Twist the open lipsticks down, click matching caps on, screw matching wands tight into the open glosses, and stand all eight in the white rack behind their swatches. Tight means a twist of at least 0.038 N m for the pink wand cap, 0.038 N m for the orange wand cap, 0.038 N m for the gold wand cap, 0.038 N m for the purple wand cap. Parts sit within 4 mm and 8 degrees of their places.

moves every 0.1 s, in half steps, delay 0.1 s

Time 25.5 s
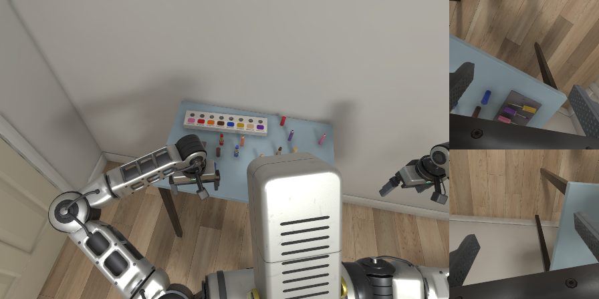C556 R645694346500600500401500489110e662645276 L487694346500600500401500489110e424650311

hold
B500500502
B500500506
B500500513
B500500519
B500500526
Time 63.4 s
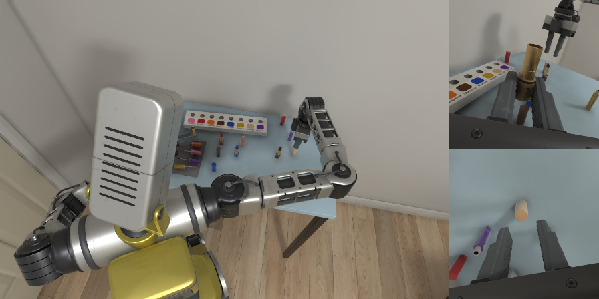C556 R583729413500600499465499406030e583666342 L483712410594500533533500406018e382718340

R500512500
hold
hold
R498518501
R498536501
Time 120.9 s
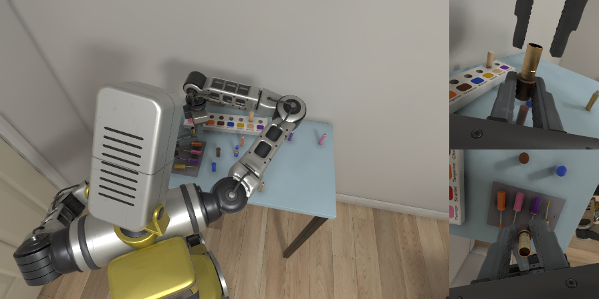C556 R488705410500600500533500406030e556654386 L483712410594500533533500406018e382718340

R568604502500462500500
R547594503502466499500
R524572502502476499500
R509548501500488500500
R502522499500494500500
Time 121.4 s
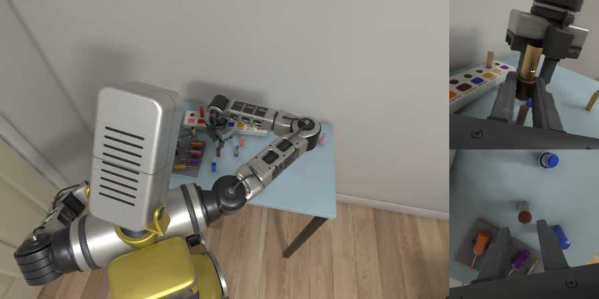C556 R503729411500600500561500421030e566664377 L483712410594500533533500406018e382718340

R500506500
hold
hold
R500518500500502500500
R499536498
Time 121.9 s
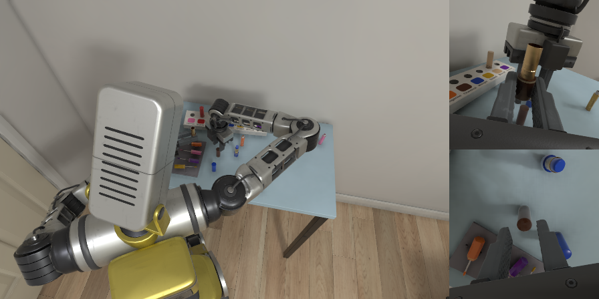C556 R504733411500600500563500422030e566664378 L483712410594500533533500406018e382718340

R499544498
R500542500
R501534502
R500524500
R500512500
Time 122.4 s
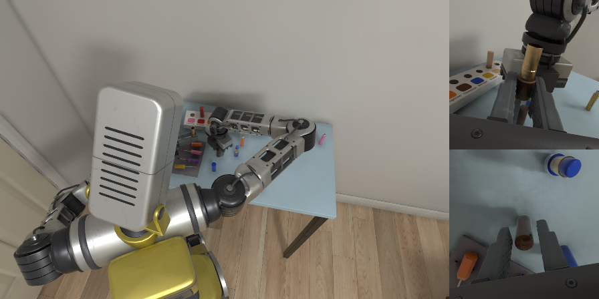C556 R504743411500600500563500422030e565667379 L483712410594500533533500406018e382718340

R500506500500500500470
hold
hold
hold
R500496500
R500476500e503488497 Le500502500
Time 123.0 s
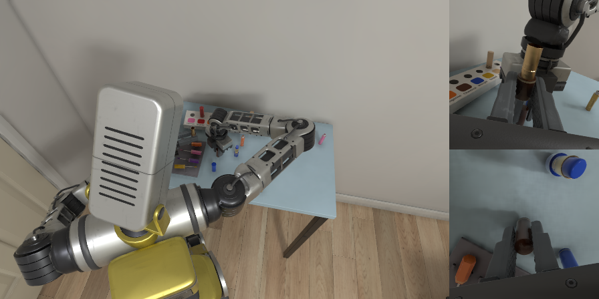C556 R504744411500600500563500422018e565667379 L483712410594500533533500406018e382718340

R500450500e508482491
R493416498500494500500e508480491
R485390499499486498500e501470497
R466378499499480498500
R448376496499478498500
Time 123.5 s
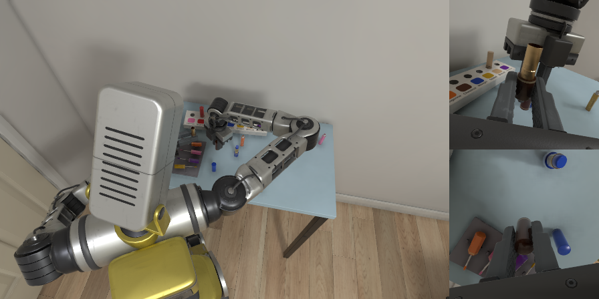C556 R502727411500600500566500425018e566662378 L483712410594500533533500406018e382718340

R435378495498478501500
R430384494498478501500
R431400496500480500500
R440424497500480500500
R460468499498484501500
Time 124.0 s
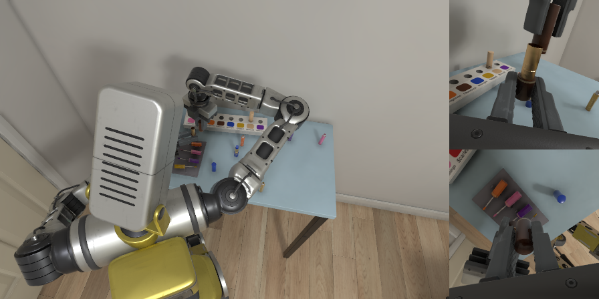C556 R486696410500600500580500440018e553650387 L483712410594500533533500406018e382718340

R481506500498490501500e484490508
R494518500500494500500e494496502
R497510499e498500501
hold
hold
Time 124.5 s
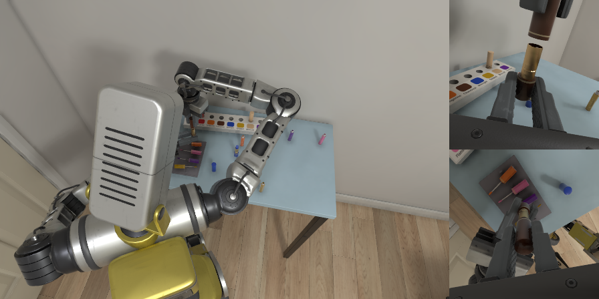C556 R480694410501600499585499447018e548647389 L483712410594500533533500406018e382718340

hold
R500502500
R498504501
R498508501
R500510500
R502512499
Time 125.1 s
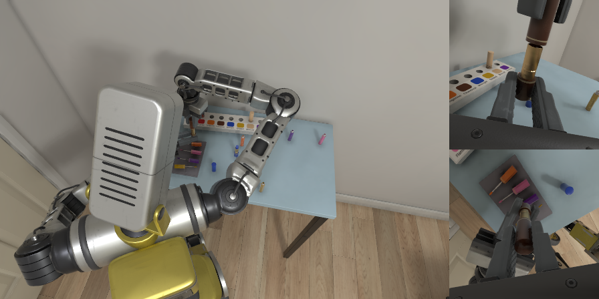C556 R480695410501600500585499447018e548648390 L483712410594500533533500406018e382718340

R502512499
R500512500
R500510500
R500510500
R500512500
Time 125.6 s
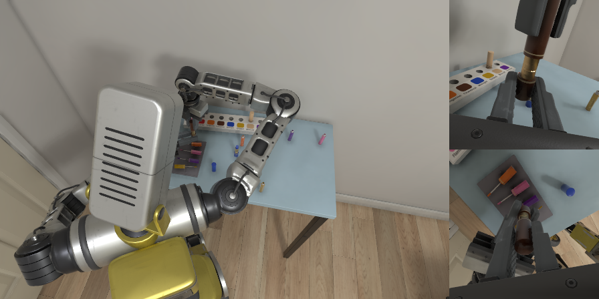C556 R480698410501600499585499447018e549649390 L483712410594500533533500406018e382718340

R500512500
R500512500
R500512500
R500512500
R500510500
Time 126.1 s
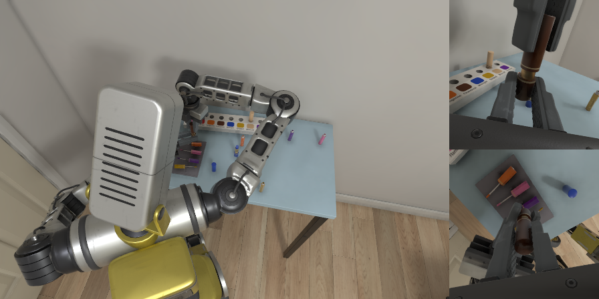C556 R480701410501600499585499447018e549650390 L483712410594500533533500406018e382718340

R500510500
hold
hold
hold
R500514500
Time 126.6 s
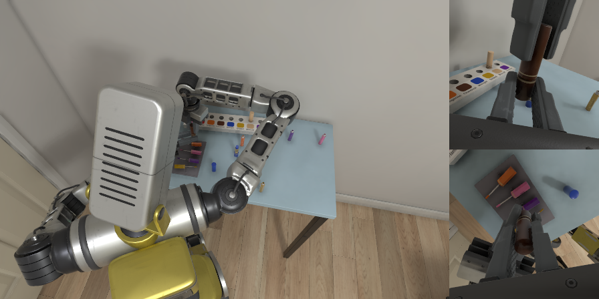C556 R480703410501600500585499447018e549651390 L483712410594500533533500406018e382718340

R500530500
R502538499
R502540499
R504540499
R504538499
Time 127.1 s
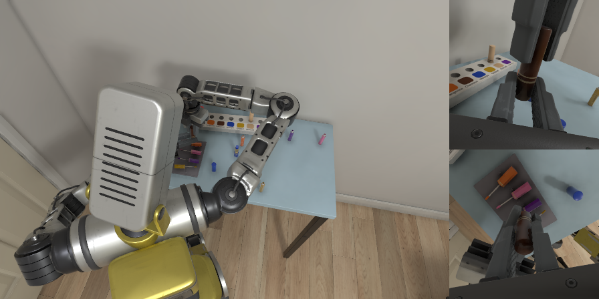C556 R480707410499600500585500447018e549653390 L482715411594503533533499406018e382718340

R504534499
R504528499
R504512499
R504494499
R502486499
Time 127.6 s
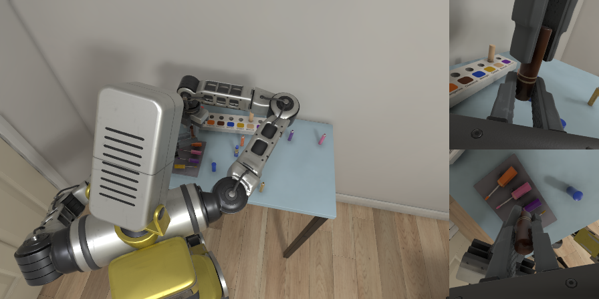C556 R480706410500600500585500447018e549653390 L483714411594502533533499406018e381718340

R500486500
R500492500
R500496500
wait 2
L499506498500500500522
hold
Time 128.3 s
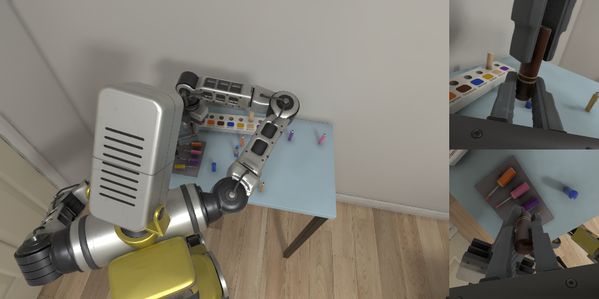C556 R480703410501600500585499447018e549651390 L483711410594500533533499406018e382718340

hold
R498496501
hold
hold
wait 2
R502488499
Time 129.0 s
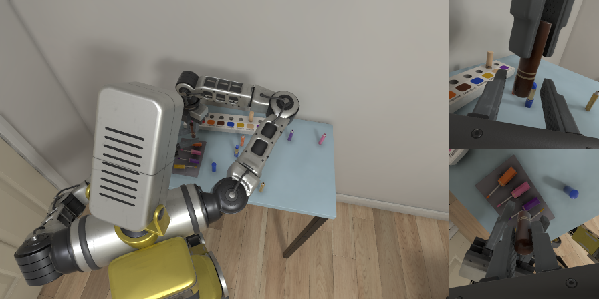C556 R480702410500600500585499447018e549651390 L483712410594500533533499406040e382718340

R502466499
R510454516500508500500
R524460545500524500500e504482492
R541492573500534500500
R553536594500536500500
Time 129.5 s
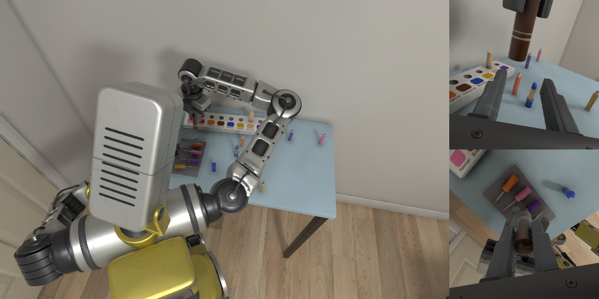C556 R482695414500600499581499441018e549649389 L483712410594500533533499406040e382718340

R558568603500534500500
R559578605502532499500
R561578604504532499500 L498500501
R559578605504532499500
R553576594502530499500
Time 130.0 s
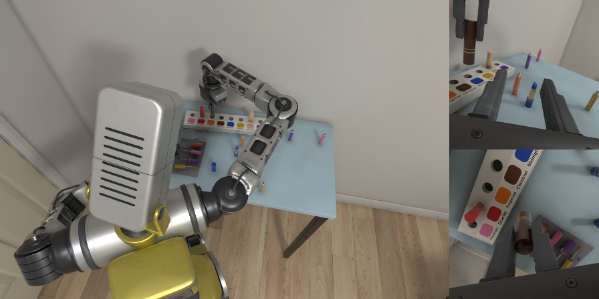C556 R499712443500600499556499417018e549656391 L483712410594500533533500406040e382718340

R542576574502528499500
R527568550502522499500
R511552526502514499500
R501532508502508499500
R498514501
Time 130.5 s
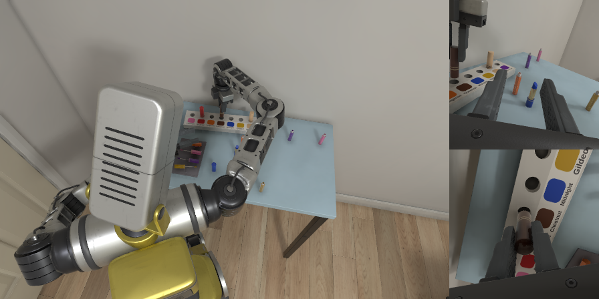C556 R507729457500600500538499407018e543663396 L483712410594500533533499406040e382718340

R500506500
R500502500
hold
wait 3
R497502499
R497506499
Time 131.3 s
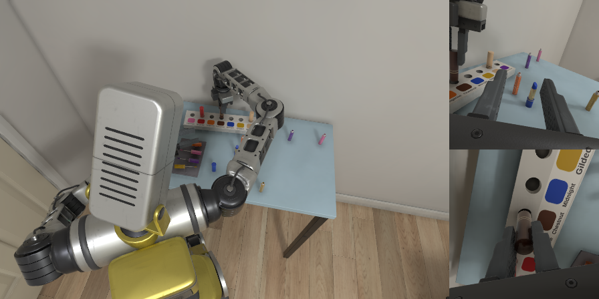C556 R507730457500600500537500407018e543664396 L483712410594500533533499406040e382718340

R499510498
R500512500
R500512500
R500510500
R500510500
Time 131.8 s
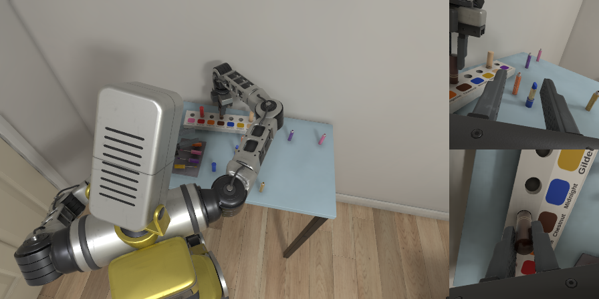C556 R507733457501600500537500407018e542665396 L483712410594500533533499406040e382718340

R500512500
R500512500
R500512500
R500512500
hold
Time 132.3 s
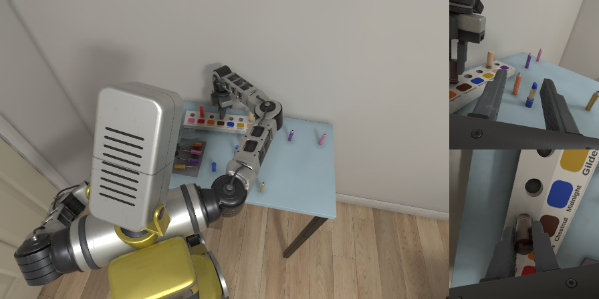C556 R507736457501600500537500407018e542666396 L483712410594500533533499406040e382718340

hold
R500502500500500500512
hold
hold
hold
